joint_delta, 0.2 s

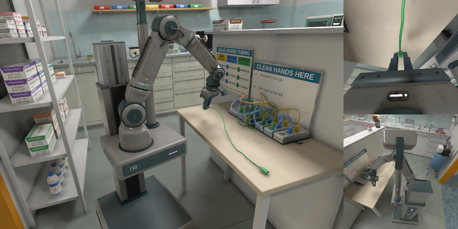R joints -77 22 8 112 22 50 60, 33 453 783, -34 0 -94, 16 -99 -6, 14. Torso joints 320. Base. Camera 884 -295 1193, -79 48 -37, 53 84 -5

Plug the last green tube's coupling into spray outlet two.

R445497469461367511541486 B500500500
